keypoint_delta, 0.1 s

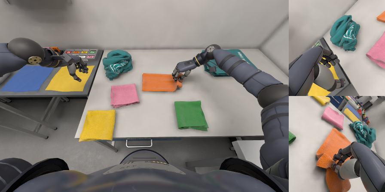R 215 497 463, -12 99 0, -99 -12 -1, 0, tips 20 46 121, 24 61 127, 4 59 126, -13 52 121, -28 54 109. L -311 379 383, 0 100 0, -16 0 -99, 44, tips 15 -17 124, 21 -76 125, 4 -76 125, -13 -76 122, -28 -79 109. Base. Head 0 56. Camera 1372, 0 83 56, 100 0 0

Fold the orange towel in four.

R485479499502500500502501500t501531481i495473488m501486494r500500500l500500500 L500500500499501496501501504t500500500i500500500m500501500r500501500 B500500500
